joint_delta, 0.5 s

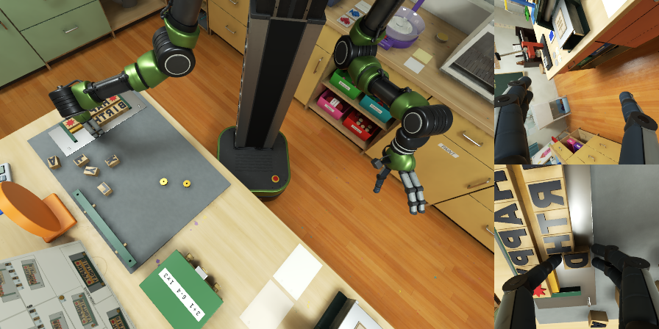R joints 72 14 62 -41 -64 -101, 167 -699 34, -1 1 -100, 74 68 0, 44, tips 0 -31 145, 12 30 147, -12 30 147. L joints 10 -12 124 0 -100 -1, 495 294 251, 77 14 -62, -61 -9 -78, 126, tips 0 75 145, 12 -74 147, -12 -74 147. Torso joints 766. Base. Camera 679 -203 869, -41 10 -91, 2 99 10

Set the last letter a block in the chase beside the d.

R444469514340498616502t500499500i500501500m500501500 Li500500500m500500500 B500500500
